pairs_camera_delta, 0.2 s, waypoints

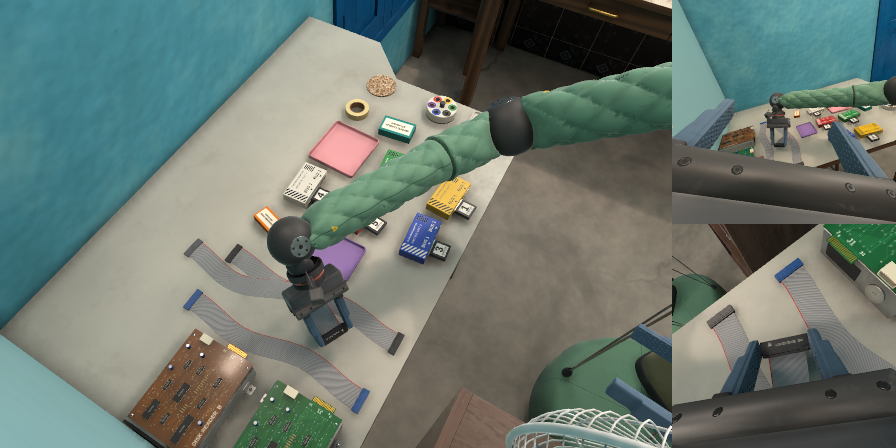R -5 206 981, 35 85 40, -83 48 -28, 54. L 336 156 572, -74 -52 42, 63 -33 70, 110. Camera 997, -1 -53 -85

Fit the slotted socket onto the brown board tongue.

R: position x=-28 y=-6 z=-3 rotation rx=+0.1 ry=+5.1 rz=+8.0 grip=-10 | L: position x=+0 y=+0 z=+0 rotation rx=+0.0 ry=-0.1 rz=+0.0
